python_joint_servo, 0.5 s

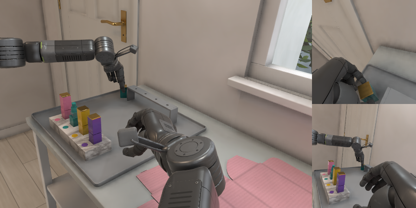R joints 57 78 -54 114 148 -38 -41, 431 -185 158, -9 71 -70, 66 57 50, 36, tips 15 21 124, 21 72 125, 4 72 125, -12 73 122, -28 75 109. L joints 86 26 -75 56 39 -74 91, 743 269 48, 20 -15 -97, -60 -80 0, 20, tips 15 -22 124, 15 -72 125, 7 -44 74, -10 -40 66, -22 -39 60. Torso joints 185. Base. Camera 149 -551 472, 62 65 -44, 74 -68 5
right.servo_j([0.994, 1.360, -0.939, 1.998, 2.577, -0.667, -0.709])
right.gripper.move(0.036)
right.move_thumb(0.015, 0.021, 0.124)
right.move_index(0.021, 0.072, 0.125)
right.move_middle(0.004, 0.072, 0.125)
right.move_ring(-0.012, 0.073, 0.122)
right.move_little(-0.028, 0.075, 0.109)
left.servo_j([1.505, 0.458, -1.305, 0.981, 0.682, -1.293, 1.593])
left.gripper.move(0.020)
left.move_thumb(0.015, -0.022, 0.124)
left.move_index(0.015, -0.072, 0.125)
left.move_middle(0.007, -0.044, 0.074)
left.move_ring(-0.010, -0.040, 0.066)
left.move_little(-0.022, -0.039, 0.060)
torso.move(0.185)
base.move(0.000, 0.000, 0.000)

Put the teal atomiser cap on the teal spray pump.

right.gripper.move(0.037)
right.move_thumb(0.015, 0.021, 0.125)
right.move_index(0.021, 0.072, 0.126)
right.move_little(-0.027, 0.075, 0.109)
left.gripper.move(0.009)
left.move_thumb(0.015, -0.028, 0.124)
left.move_index(0.015, -0.063, 0.125)
left.move_little(-0.021, -0.039, 0.060)
